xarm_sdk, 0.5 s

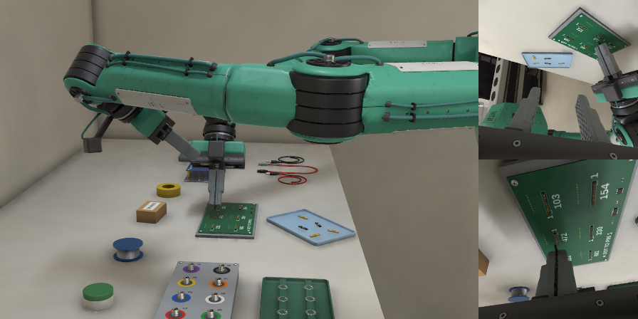R 656 144 843, -9 51 -85, -99 -16 1, 1. L 663 299 987, -53 -55 -65, 64 -76 12, 45. Camera 328 1262 1231, 23 -94 -25, -97 -24 1
right.set_servo_cartesian([655.8, 144.4, 842.7, 179.6, 31.3, -81.0])
right.set_gripper_position(10)
left.set_servo_cartesian([663.4, 299.3, 987.5, 169.4, 48.9, 31.9])
left.set_gripper_position(350)

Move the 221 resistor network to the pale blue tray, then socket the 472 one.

right.set_servo_cartesian([654.7, 145.6, 834.3, 180.1, 31.3, -80.2])
right.set_gripper_position(4)
left.set_servo_cartesian([664.1, 299.6, 987.3, 169.5, 48.8, 32.0])
